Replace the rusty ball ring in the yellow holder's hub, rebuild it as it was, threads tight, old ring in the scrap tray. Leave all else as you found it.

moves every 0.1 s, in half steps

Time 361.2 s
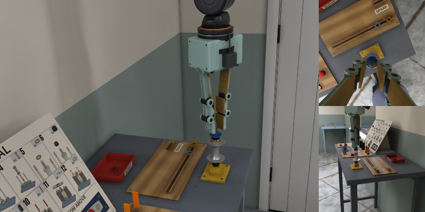C522 R531614491500600500581500558027e604444454

R500500500500416500500
R500500500500416500500
R500498500500416500500
R500500500500416500500
R500500500500416500500
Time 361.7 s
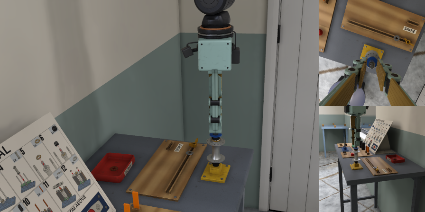C522 R531614491500600500509500600027e604444454

R500500500500416500500
R500498500502416500500
R500500500502416500500
R500500500500416500500
R500500500500418500500
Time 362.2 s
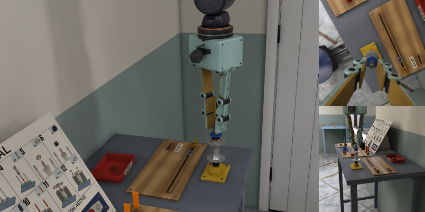C522 R531614491500600500437500577027e604444454

R500500500500416500500
R500500498500416500500
R500500500500416500500
R500500500500416500500
R500500500500416500500
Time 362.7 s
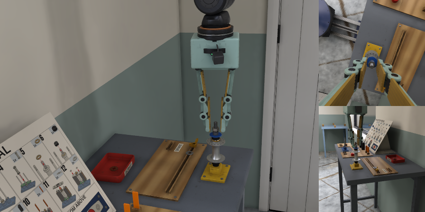C522 R531614491500600500402500519027e604444454

R500500500500420500500
R500500500500444500500
R500500500500476500500
hold
R500500500500502500481
